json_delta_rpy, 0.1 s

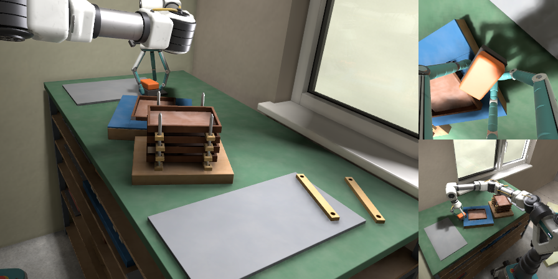R 518 -498 859, -19 -4 -98, 50 -87 -7, 36, tips 0 -40 199, 5 16 194, -4 16 194. Base. Camera -738 -484 1290, 88 -17 -44, -15 -99 8

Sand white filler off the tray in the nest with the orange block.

{"arm": {"position": {"x": -2.6, "y": -6.4, "z": -1.8}, "rotation": {"roll": 0.3, "pitch": -0.2, "yaw": -0.3}, "grip": 0.12}}
